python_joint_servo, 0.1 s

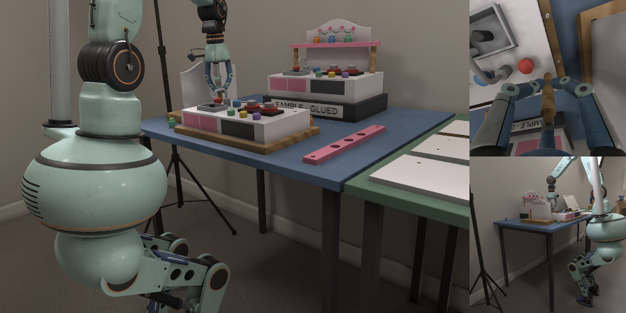R joints -11 5 119 -3 44 -29, 373 75 881, 1 0 -100, 74 68 1, 11, tips 0 -14 146, 13 7 146, -11 6 146. Torso joints 156. Base. Camera -453 -860 1060, 65 69 -32, 71 -70 -7
arm.servo_j([-0.197, 0.094, 2.069, -0.059, 0.773, -0.506])
arm.gripper.move(0.011)
arm.move_thumb(0.000, -0.014, 0.146)
arm.move_index(0.013, 0.007, 0.146)
arm.move_middle(-0.011, 0.006, 0.146)
torso.move(0.156)
base.move(0.000, 0.000, 0.000)

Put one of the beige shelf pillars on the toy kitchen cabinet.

arm.servo_j([-0.197, 0.096, 2.071, -0.059, 0.769, -0.506])
arm.gripper.move(0.006)
arm.move_thumb(0.000, -0.015, 0.146)
arm.move_index(0.014, 0.007, 0.146)
arm.move_middle(-0.012, 0.007, 0.146)
